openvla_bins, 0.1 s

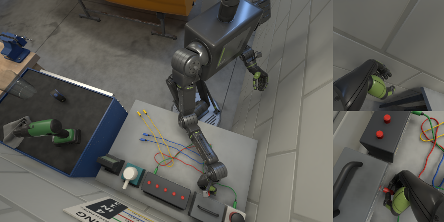R 224 423 810, 45 80 39, -68 3 73, 1, tips 17 35 106, 18 57 108, 6 45 62, -10 43 56, -22 42 51. L 568 -139 961, -10 99 8, -99 -9 -8, 27, tips 15 -26 124, 21 -68 126, 4 -68 126, -12 -68 122, -28 -71 109. Base. Camera 954, -7 -38 -92

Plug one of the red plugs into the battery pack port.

128 128 128 128 128 128 0 128 128 128 128 128 128 128 128 128 128 128 128 128 128 128 128 128 128 128 128 128 71 128 128 128 128 128 128 128 128 128 128 128 128 128 128 128 128 128 128
